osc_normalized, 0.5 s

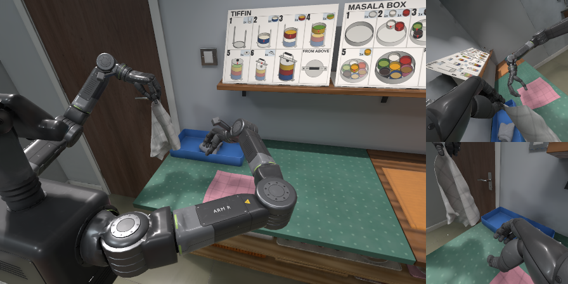R 559 -211 971, -19 58 -79, 90 42 9, 40, tips 15 19 124, 21 74 125, 4 74 125, -12 75 121, -28 77 109. L 580 -3 1168, 4 -39 -92, -9 92 -39, 0, tips 17 -46 123, 26 -50 126, 4 -44 124, -12 -47 122, -27 -49 109. Base. Camera -157 -491 1509, 79 28 -55, 29 -96 -7

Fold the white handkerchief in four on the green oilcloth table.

[0.020, 0.159, 0.031, 0.044, 0.060, 0.051, 0.38, 0.005, 0.036, -0.007, -0.003, -0.024, -0.003, -0.001, -0.014, -0.004, 0.000, -0.018, -0.001, -0.001, -0.019, 0.000, 0.000, 0.000, 0.000, 0.000, 0.000, 0.000, 1.00, 0.000, 0.000, 0.000, 0.000, 0.000, 0.000, 0.000, 0.000, 0.000, 0.000, 0.000, 0.000, 0.000, 0.000, 0.000, 0.000, 0.000, 0.000]
